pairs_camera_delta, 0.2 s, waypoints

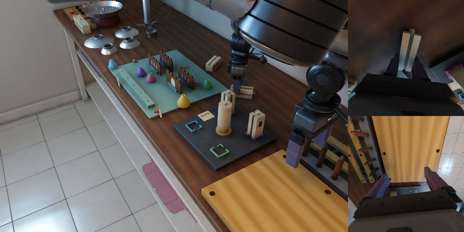R 308 80 737, 4 79 61, -80 39 -46, 94. L 259 -112 1298, 4 79 61, -28 60 -75, 35. Base. Camera 748, -4 -79 -61

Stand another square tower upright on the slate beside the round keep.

R: position x=-6 y=-9 z=+9 grip=-38 | L: position x=-5 y=-5 z=-8 rotation rx=-0.1 ry=+0.1 rz=-0.1 grip=-6 | base forward=+0 left=+0 turn_left=+0.0
